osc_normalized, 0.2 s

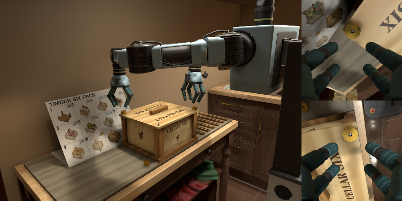R 335 43 242, 2 8 -100, -98 18 0, 36, tips 19 -26 131, 19 27 131, -19 27 131, -19 -27 131. L 550 312 242, -5 6 -100, -79 -61 0, 37, tips 19 27 131, 19 -26 131, -19 -26 131, -19 26 131. Base. Camera -262 916 533, 69 -68 -27, -71 -71 -3

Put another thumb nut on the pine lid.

[0.004, -0.014, -0.001, 0.004, 0.001, 0.000, 0.35, 0.000, 0.000, 0.000, 0.000, 0.000, 0.000, 0.000, 0.000, 0.000, 0.000, 0.000, 0.000, 0.004, -0.014, 0.002, 0.000, 0.000, 0.000, 0.34, 0.000, 0.000, 0.000, 0.000, 0.000, 0.000, 0.000, 0.000, 0.000, 0.000, 0.000, 0.000, -0.052, 0.059, 0.098]
